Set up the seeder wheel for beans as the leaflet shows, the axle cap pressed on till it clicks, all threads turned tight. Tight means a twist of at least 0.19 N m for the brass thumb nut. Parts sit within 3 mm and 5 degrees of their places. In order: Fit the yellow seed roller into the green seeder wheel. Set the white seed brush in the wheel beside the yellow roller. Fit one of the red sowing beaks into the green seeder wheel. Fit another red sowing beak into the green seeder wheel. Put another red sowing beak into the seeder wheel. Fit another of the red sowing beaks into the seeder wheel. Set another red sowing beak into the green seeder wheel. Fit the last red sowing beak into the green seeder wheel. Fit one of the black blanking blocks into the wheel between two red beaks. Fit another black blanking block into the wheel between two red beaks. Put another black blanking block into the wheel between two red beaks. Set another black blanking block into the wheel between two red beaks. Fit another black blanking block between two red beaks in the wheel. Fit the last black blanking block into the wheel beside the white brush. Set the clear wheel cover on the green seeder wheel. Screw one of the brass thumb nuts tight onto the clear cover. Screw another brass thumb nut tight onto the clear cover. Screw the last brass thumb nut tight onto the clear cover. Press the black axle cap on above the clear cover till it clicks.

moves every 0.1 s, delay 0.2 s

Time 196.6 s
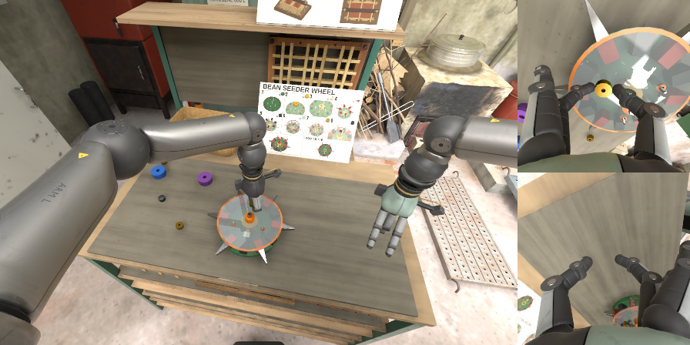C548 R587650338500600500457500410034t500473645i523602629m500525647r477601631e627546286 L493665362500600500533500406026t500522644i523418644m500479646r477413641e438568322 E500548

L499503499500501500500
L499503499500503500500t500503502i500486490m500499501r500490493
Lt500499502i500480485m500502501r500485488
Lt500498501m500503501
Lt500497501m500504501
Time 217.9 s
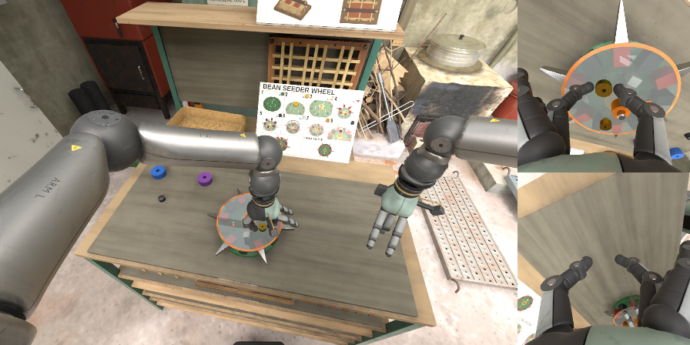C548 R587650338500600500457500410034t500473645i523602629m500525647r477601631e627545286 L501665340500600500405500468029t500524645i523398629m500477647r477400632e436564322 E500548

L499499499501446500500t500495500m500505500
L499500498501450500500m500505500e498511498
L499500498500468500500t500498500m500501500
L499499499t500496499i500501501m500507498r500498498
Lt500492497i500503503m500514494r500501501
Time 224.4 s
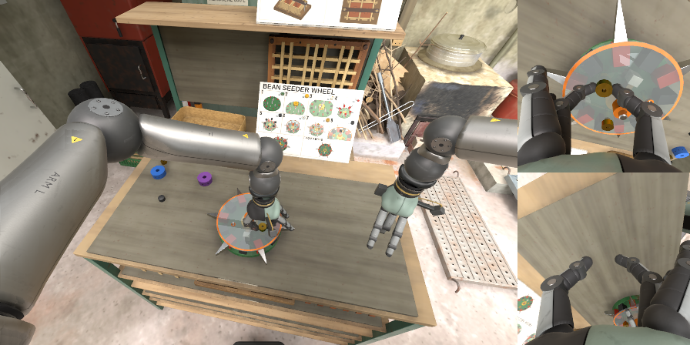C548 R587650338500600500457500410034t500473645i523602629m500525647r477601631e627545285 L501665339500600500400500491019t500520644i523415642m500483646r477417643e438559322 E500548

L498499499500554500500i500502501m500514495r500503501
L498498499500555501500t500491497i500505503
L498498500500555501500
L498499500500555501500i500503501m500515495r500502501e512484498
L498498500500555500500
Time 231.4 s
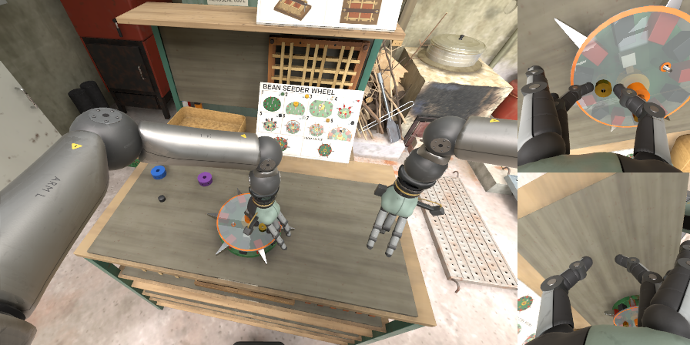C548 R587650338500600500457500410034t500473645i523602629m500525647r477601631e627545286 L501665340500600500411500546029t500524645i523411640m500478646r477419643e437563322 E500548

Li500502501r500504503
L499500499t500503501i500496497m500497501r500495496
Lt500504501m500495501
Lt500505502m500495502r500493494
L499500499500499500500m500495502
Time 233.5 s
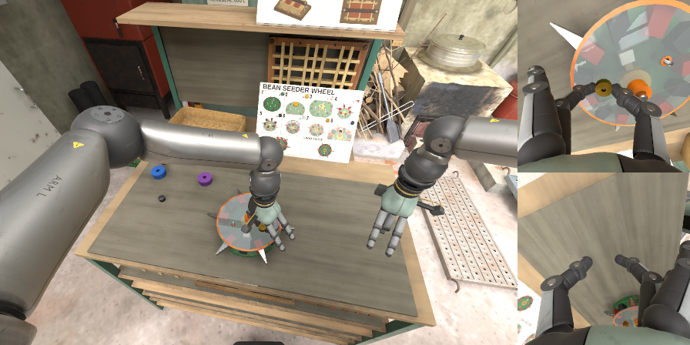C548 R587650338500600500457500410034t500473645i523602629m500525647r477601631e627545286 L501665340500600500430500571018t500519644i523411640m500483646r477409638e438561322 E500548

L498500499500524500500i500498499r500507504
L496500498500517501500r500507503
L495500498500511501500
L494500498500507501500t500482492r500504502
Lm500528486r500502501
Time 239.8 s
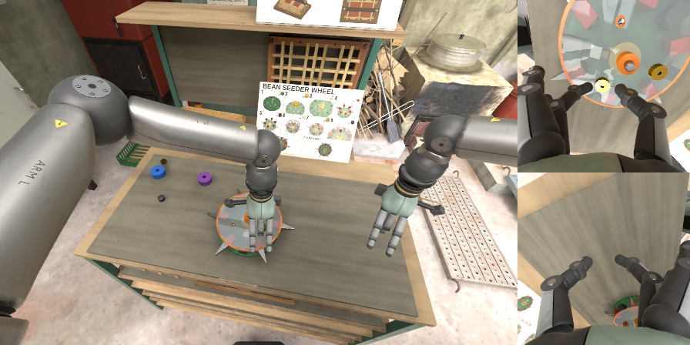C548 R587650338500600500457500410034t500473645i523602629m500525647r477601631e627545285 L495656340499600501497499600033t500526645i523408637m500476646r477409639e431548322 E500548

L439489513500469500500i500495496r500494494e451496489
L439492512500469500500m500499501r500493495e452500486
L440494512500470500500e455502484
L439496512500470500500e460502483
L439497512500471500500e464501482
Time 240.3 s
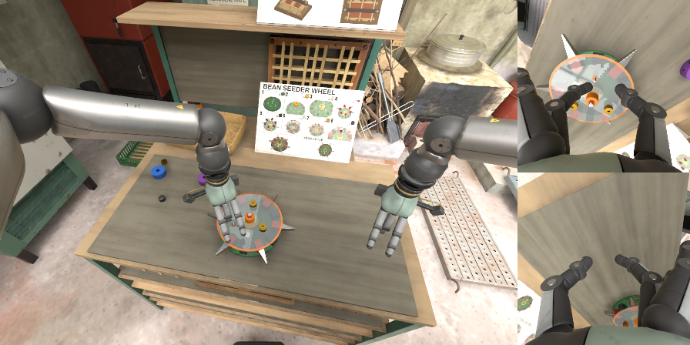C548 R588650338500600500457500410034t500473645i523602629m500525647r477601631e627545285 L469651346500600500453500588034t500527645i523398630m500475646r477400631e410546317 E500548

L438498512500471500500e466502481
L438498512500471501500
L438499512500471501500
L439500512501471500500
L439500512501470500500
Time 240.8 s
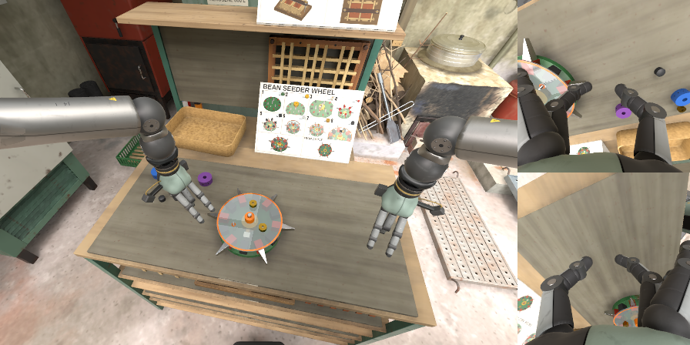C548 R588650338500600500457500410034t500473645i523602629m500525647r477601631e628545286 L433649355500600500411500545035t500527645i523398630m500474647r477398629e386547304 E500548

L440500512500470500500e487505489
L440500513500469501500e492503493
L440501513501469501500e496505496
L444501512501472501500
L449501510501478500500
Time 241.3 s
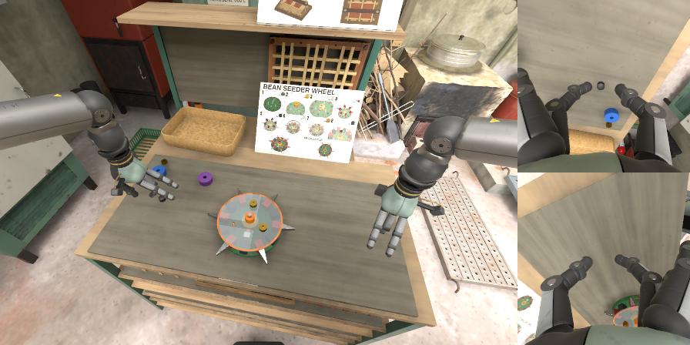C548 R588650338500600500457500410034t500473645i523602629m500525647r477601631e628545286 L400650362500600500401500490035t500527645i523398629m500474647r477398629e378550297 E500548

L458500508501487500500
L468500506
L481499504500499501500
L493499501
hold
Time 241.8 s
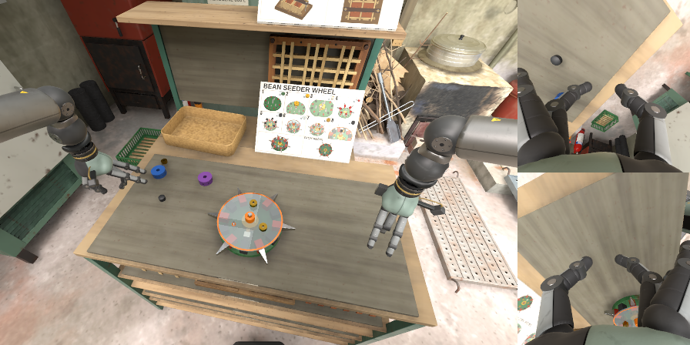C548 R588650338500600500457500410034t500473645i523602629m500525647r477601631e628545285 L378650367501600500407501463035t500527645i523398629m500474647r477398629e378552297 E500548

hold
L500499498
hold
B500501499
B499506494
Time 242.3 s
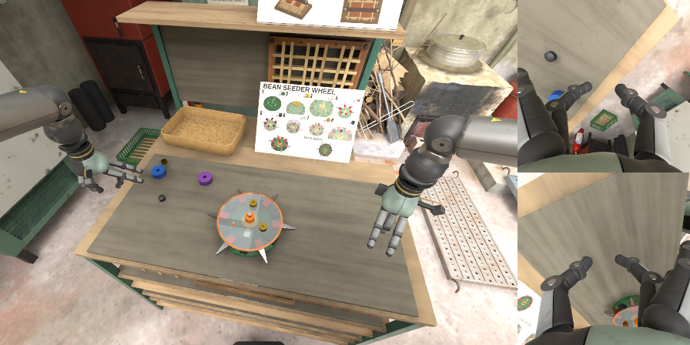C548 R588650338500600500457500410034t500473645i523602629m500525647r477601631e628545285 L376650367500600500407500462035t500527645i523398629m500474647r477398629e379552298 E500548

B499515485
B498527473
B498538462
B497547452
B497554445
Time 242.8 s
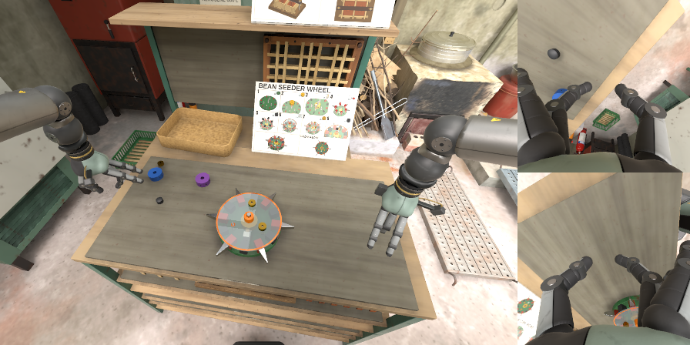C548 R587650338500600500457500410034t500473645i523602629m500525647r477601631e626545285 L375650367499600500407499462035t500527645i523398629m500474647r477398629e377552297 E500548

B497560439
B498563436
B498565433
B498566432
B497564434
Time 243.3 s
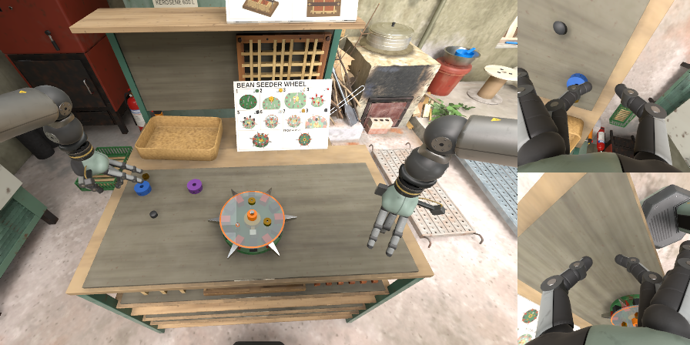C548 R588650338500600500457500410034t500473645i523602629m500525647r477601631e626545282 L376650368500600500407500462035t500527645i523398629m500474647r477398629e377552301 E500548

B497559439
B497553446
B498545453
B498537461
B498527472
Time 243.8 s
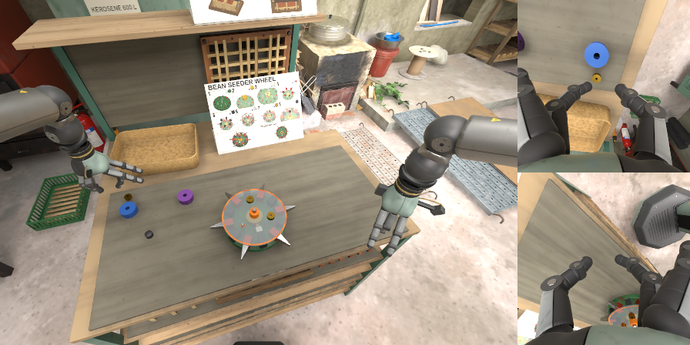C548 R588649338500600500457500410034t500473645i523602629m500525647r477601631e629545286 L377651368500600500407500462035t500527645i523398629m500474647r477398629e380552298 E500548

B499516483
hold
hold
hold
hold
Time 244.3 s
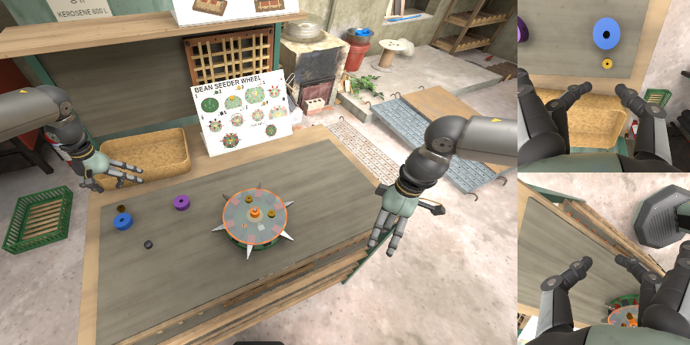C548 R589650338500600500457500410034t500473645i523602629m500525647r477601631e629545285 L377651367500600500407500462035t500527645i523398629m500474647r477398629e380552298 E500548

hold
hold
hold
hold
hold
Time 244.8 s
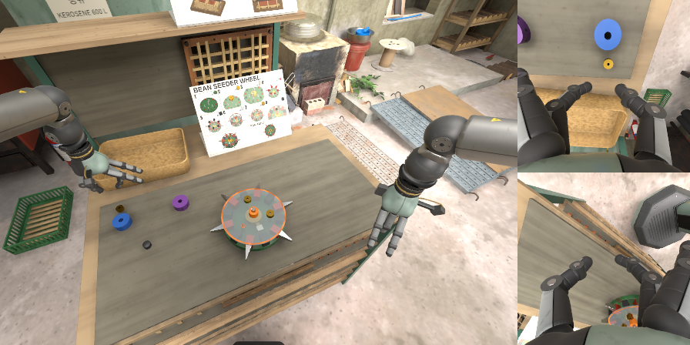C548 R588650338500600500457500410034t500473645i523602629m500525647r477601631e628545285 L376650367500600500407500462035t500527645i523398629m500474647r477398629e379552298 E500548

L500507497
L498516496
L496525494500499500500
L496529494
L497528494
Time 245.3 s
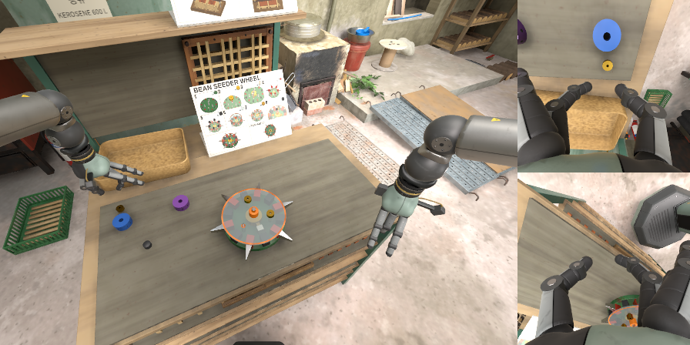C548 R588650338500600500457500410034t500473645i523602629m500525647r477601631e628545285 L376654367500600500407500462035t500527645i523398629m500474647r477398629e378554298 E500548

L497522496
L498512497
L500503498
hold
hold
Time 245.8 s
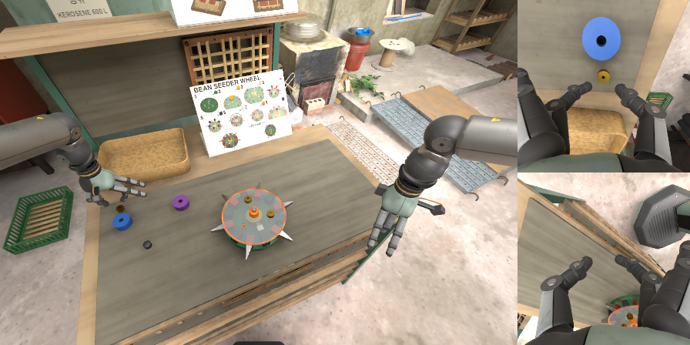C548 R588650338500600500457500410034t500473645i523602629m500525647r477601631e628545285 L374667365500600500408500462035t500527645i523398629m500474647r477398629e380561298 E500548

hold
hold
L500509500500513500500
L500519501500525500500
L500522500500520500500
L501518500t500498500m500503500
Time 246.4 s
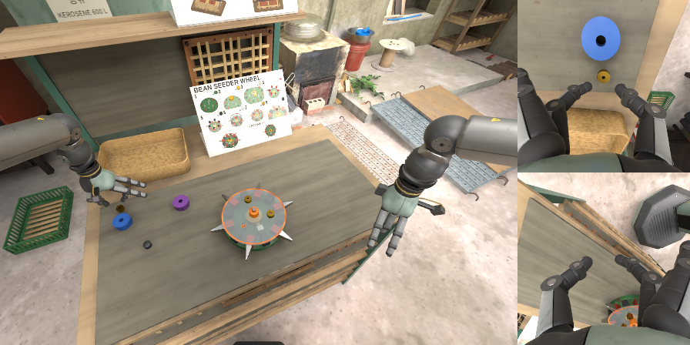C548 R588650338500600500457500410034t500473645i523602629m500525647r477601631e628545285 L374668365500600500405500468035t500527645i523398629m500474647r477398629e380561299 E500548

L501513499m500504499
L501509499t500494499i500503502m500509498r500503503
Lt500497500i500500499m500503500r500499500
Lt500495500i500499499m500504500
Lt500496501m500503501r500499499
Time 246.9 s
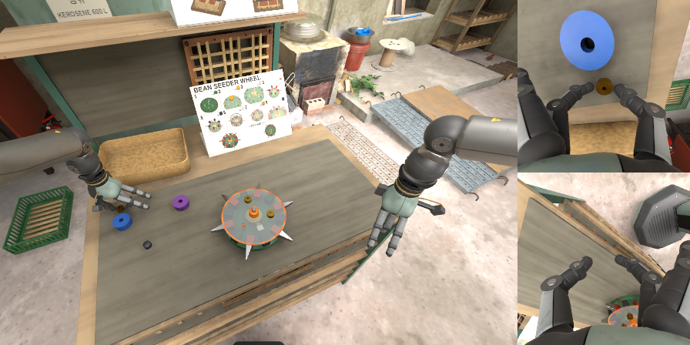C548 R588650338500600500457500410034t500473645i523602629m500525647r477601631e628545285 L374678365500600500401500485028t500524645i523399630m500479646r477398630e384567301 E500548

Lt500495500m500504500
Lt500498499m500503499
Lt500495498i500504503m500509497r500501501
Lt500492496i500506505m500514494r500505504
Li500506505m500514494r500508506
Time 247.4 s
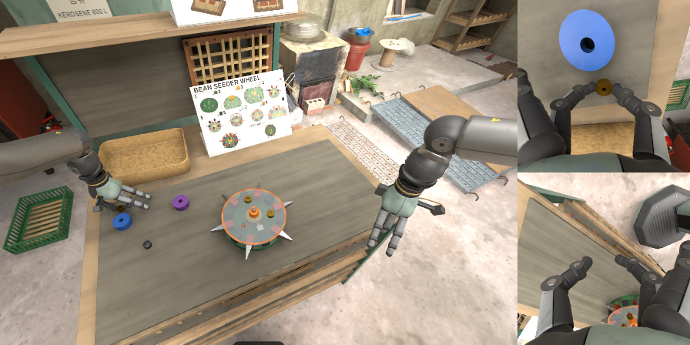C548 R588650338500600500457500410034t500473645i523602629m500525647r477601631e628545285 L374678366500600500401500485021t500520645i523397629m500481647r477399630e384567301 E500548

Lt500490497i500506505m500515495r500507505
Li500506505r500507505
Li500507505r500507504
Li500507504r500507504
Lt500491497i500507504m500515494r500507504
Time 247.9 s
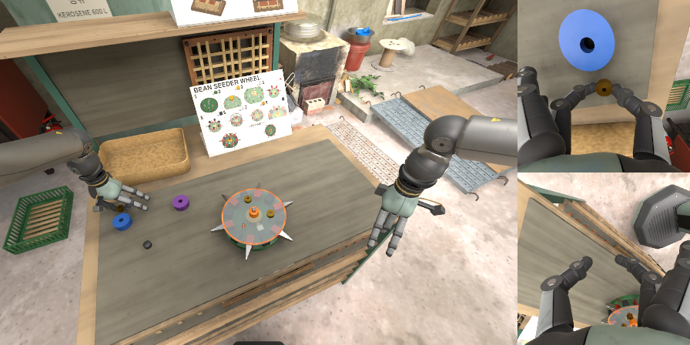C548 R588650338500600500457500410034t500473645i523602629m500525647r477601631e628545285 L374678365500600500401500485019t500520645i523406636m500483646r477407637e384567301 E500548

Li500507504r500507504
Li500507504r500507504
Li500507504r500506503
L501499498
hold
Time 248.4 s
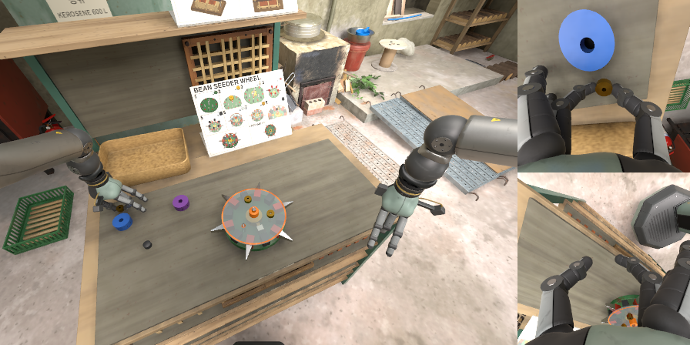C548 R588650338500600500457500410034t500473645i523602629m500525647r477601631e628545285 L374678365500600500401500485019t500519645i523416642m500483646r477418643e384567301 E500548

hold
hold
L501491498
L504483498500501500500
L515479496500503500500
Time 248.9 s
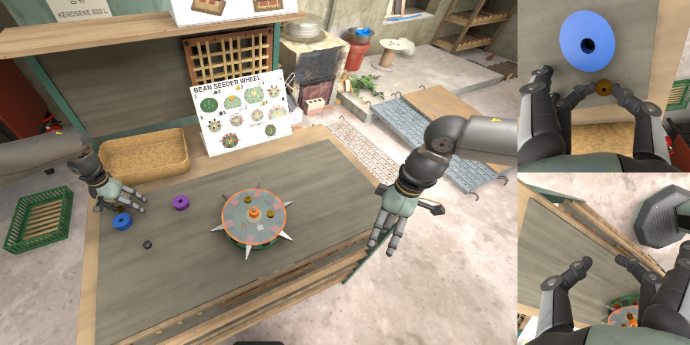C548 R588650338500600500457500410034t500473645i523602629m500525647r477601631e628545285 L374678365500600500401500485019t500519645i523421645m500483646r477422645e383567301 E500548

L528479492500504500500e493484497
L542479490500504500500e495483498
L553480488500505500500e499484499
L560482487500505500500
L563484486499505500500
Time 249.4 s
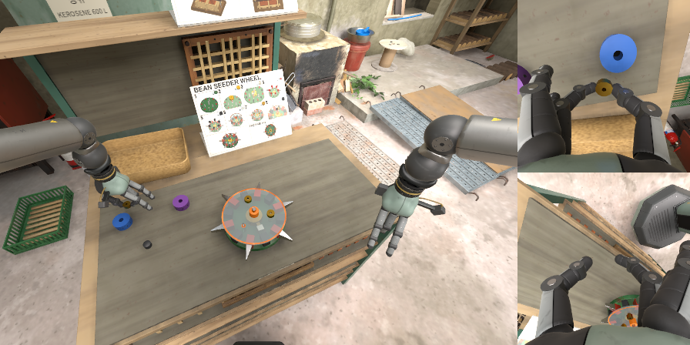C548 R588650338500600500457500410034t500473645i523602629m500525647r477601631e628545285 L388667363500600501400500491019t500519645i523421645m500483646r477422645e379559298 E500548

L563486486499505499500
L563487486500504499500
L562488486500504500500e519494517
L563489486500505500500e525494520
L562491486500505500500e527497521
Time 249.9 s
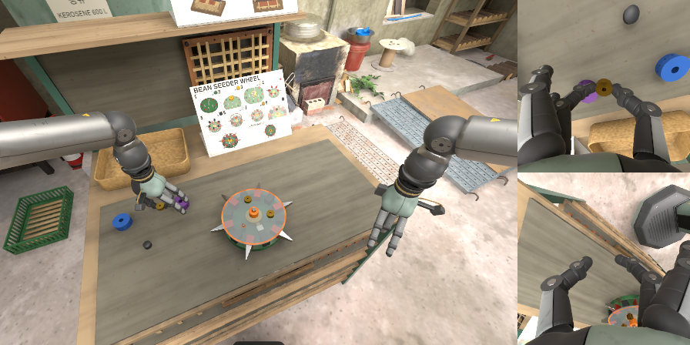C548 R588650338500600500457500410034t500473645i523602629m500525647r477601631e628545285 L425659355500600501400500501019t500519645i523421645m500483646r477422645e384554303 E500548

L562493486500504499500e531500520
Re499502502 L562494486499504499500
L563495485499505500500
L565495487500505500500
L561501485500505499500
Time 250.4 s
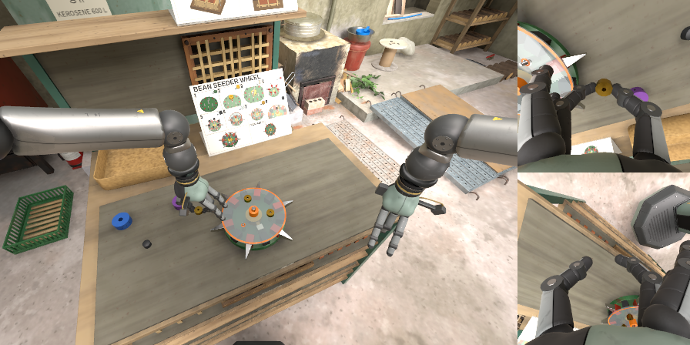C548 R588650338500600500457500410034t500473645i523602629m500525647r477601631e628546285 L455655348500600500400500508019t500519645i523421645m500483646r477422645e397553311 E500548

L554502488500505499500
L543506490500505500500
L528511492500504500500
L515513495501503499500
L505508498
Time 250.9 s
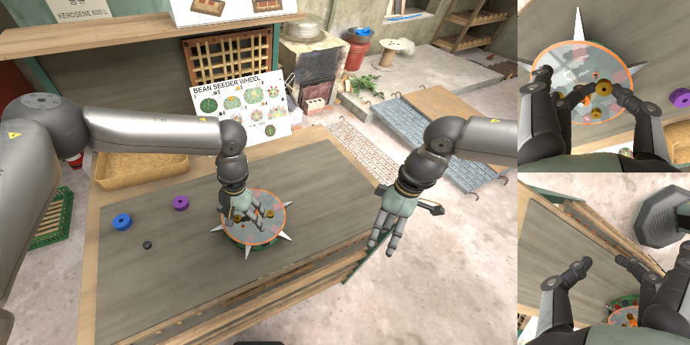C548 R588650338500600500457500410034t500473645i523602629m500525647r477601631e627545285 L484657342499600500402499518019t500519645i523421645m500483646r477422645e419556320 E500548

hold
hold
L499499499
hold
hold
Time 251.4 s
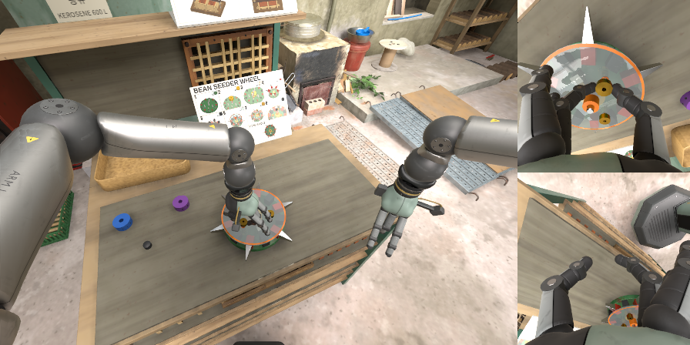C548 R588650338500600500457500410034t500473645i523602629m500525647r477601631e627545285 L486660342500600500402500519019t500519645i523421645m500483646r477422645e423558321 E500548

L498500499
hold
L498499499
hold
hold
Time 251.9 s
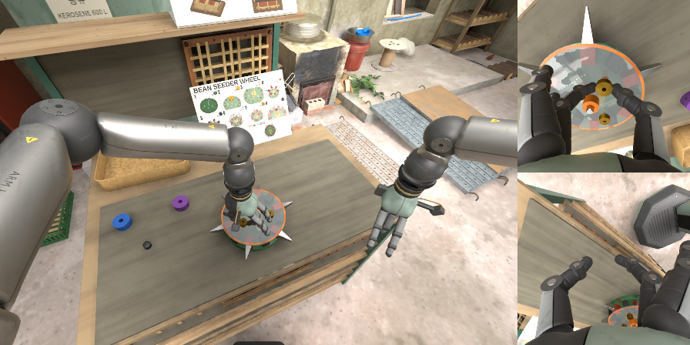C548 R588650338500600500457500410034t500473645i523602629m500525647r477601631e627545285 L486661342500600501402500519019t500519645i523421645m500483646r477422645e423559321 E500548

hold
L498499500
L497500501
L498503501
L499506500
L499507499
L499506498500504500500
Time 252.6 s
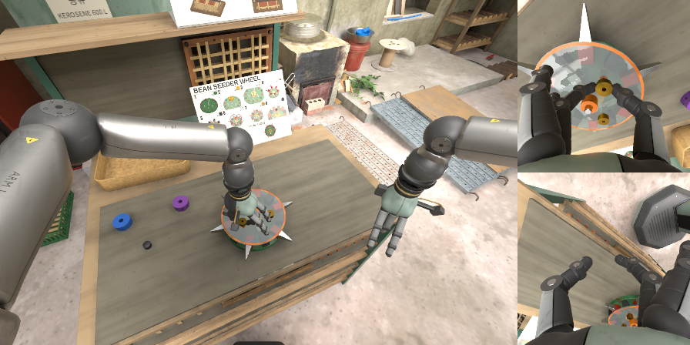C548 R588650338500600500457500410034t500473645i523602629m500525647r477601631e627545285 L486662343500600500402500519019t500519645i523421645m500483646r477422645e423559321 E500548

L499503498499522501500
L499501499499542501500
L498499499500553500500e506485503
L498499499500555500500
L498499500500554500500
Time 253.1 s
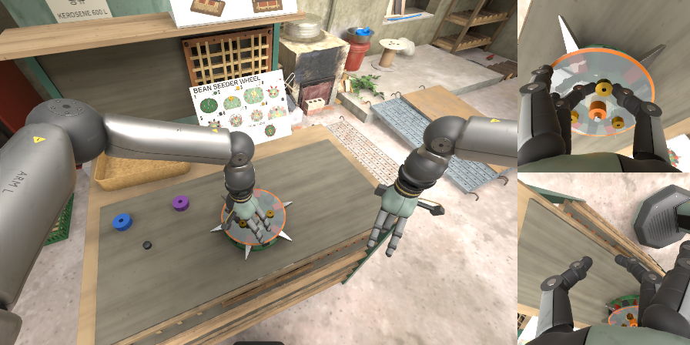C548 R587650338500600500457500410034t500473645i523602629m500525647r477601631e627545285 L486664342500600500418500558019t500519645i523421645m500483646r477422645e424559321 E500548

L498499500500555501500e510485501
L498499500500555501500
L497499500500554501500
L497499501500554500500e512485500
L497499501500554500500
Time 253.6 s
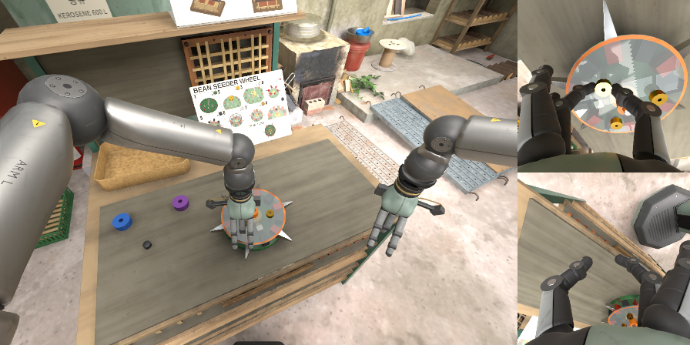C548 R587650338500600500457500410034t500473645i523602629m500525647r477601631e627545286 L486664342499600500516500599019t500519645i523421645m500482646r477422645e429548322 E500548

L497499501500555500500e507491499
L497499502500555501500e505499500
L498499502500555501500e501500500
L498499502500553500500e499501500
L498499502500555500500e501500500
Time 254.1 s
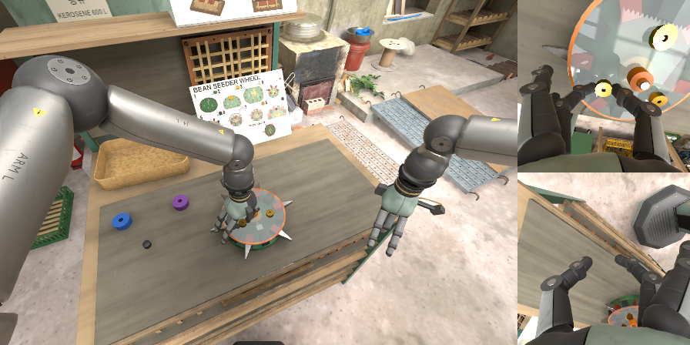C548 R587650338500600500457500410034t500473645i523602629m500525647r477601631e627545286 L485664342499600500592501539019t500519645i523421645m500482646r477422645e432544322 E500548

L498499502500554500500e500501500
L498499502500554501500e501500500
L499499502500554501500e501503501
L499499502500555500500
L499499502500551500500
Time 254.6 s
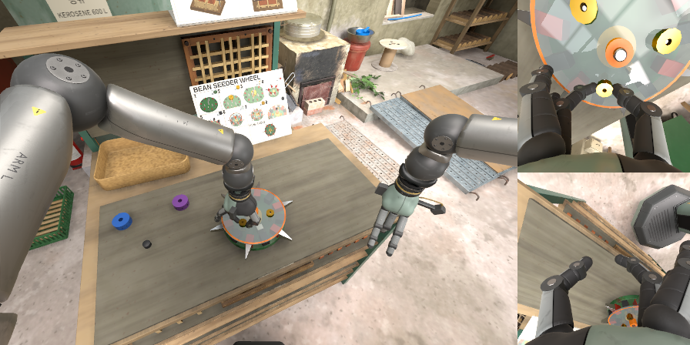C548 R587650338500600500457500410034t500473645i523602629m500525647r477601631e627545286 L485664342499600500581500442019t500520645i523421645m500484646r477422645e432544322 E500548

L499499501501531500500
L499499501501511500500
hold
hold
L499499501500498500500t500492498m500509497
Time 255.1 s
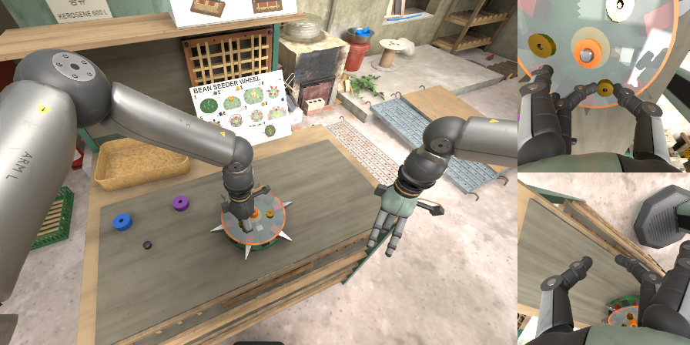C548 R587651338500600500457500410034t500473645i523602629m500525647r477601631e627545286 L485664342499600500544500410019t500521645i523421645m500484646r477422645e434542321 E500548

L500499501500493500500t500497499m500503499
L500499500501476500500t500501500m500499500
L499499499501459499500
L499500498501449499500m500499500
L499500498501445499500t500501500
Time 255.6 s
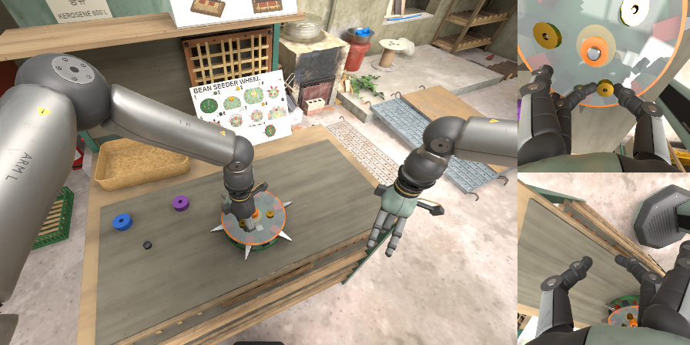C548 R587651338500600500457500410034t500473645i523602629m500525647r477601631e627545286 L485664342500600500570500429023t500523645i523421645m500483646r477422645e432544322 E500548

L500500498501445500500t500503500m500497500
L500499498500446500500e495515500
Re498500502 L500499498500446499500i500496498m500497500r500496498
L499499498501446499500t500500499i500487492m500497500r500486492
L499499498501446500500i500483489r500484491
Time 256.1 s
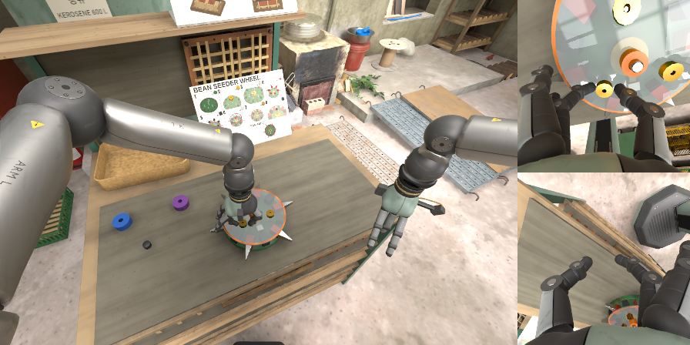C548 R588649338500600500457500410034t500473645i523602629m500525647r477601631e627544285 L486663342500600500599500512028t500525645i523421645m500480646r477422645e428550321 E500548

L499501498500446500500t500499500i500484489r500485490
L499500499501445500500i500489492r500489491
L499500499501445500500i500493494r500492493
L500499498501446499500i500496496e497511499
L499499498501446499500i500497498
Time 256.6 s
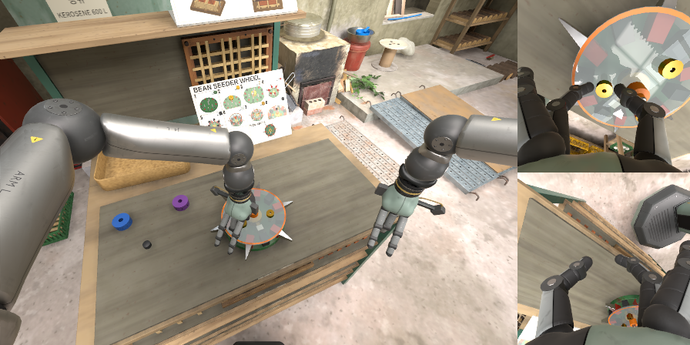C548 R588650338500600500457500410034t500473645i523602629m500525647r477601631e627544285 L485664342499600500542500591030t500525645i523401632m500477646r477402633e424559321 E500548

L499499499500447500500e500506499
L499500499500446500500e503504500
L500500499501446500500r500499500e502501500
L499500499501446499500t500498500m500501500e502500501
L500498500501445499500t500494500m500505500e501501500
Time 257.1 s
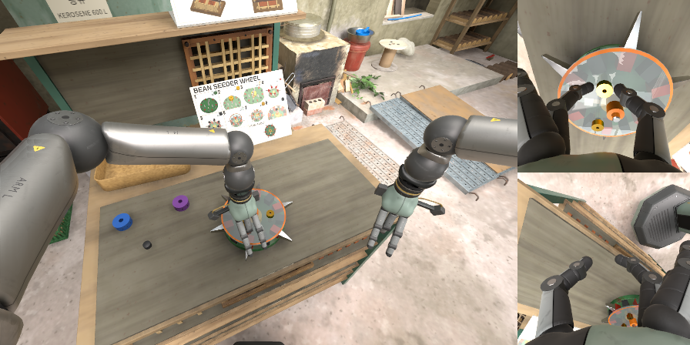C548 R588650338500600500457500410034t500473645i523602629m500525647r477601631e627545285 L486664342499600500446500584030t500525645i523397629m500477646r477398629e422563320 E500548

L499498499501449499500e503499501
L499500499500468500500t500498500m500501500
L499499499500488500500t500496498i500501501m500505498
Lt500492496i500504503m500512495r500504503
Lt500489496i500507506m500516494r500507506
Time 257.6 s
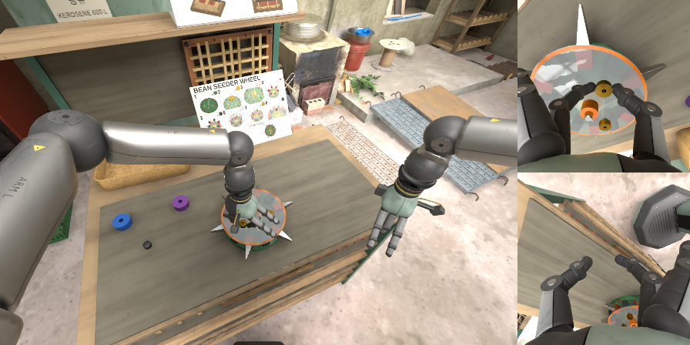C548 R588650338500600500457500410034t500473645i523602629m500525647r477601631e627545286 L486664342499600500402499521023t500521645i523397629m500480647r477398629e423563320 E500548

L499499499500504500500t500489496i500506505m500516494r500506505
L499499499500523500500t500489496i500506505m500517494r500506505
L499499499500543500500t500487495i500506505m500518493r500506505e505488502
L499499499500553500500i500506504r500506504
L499498499499554500500t500488496
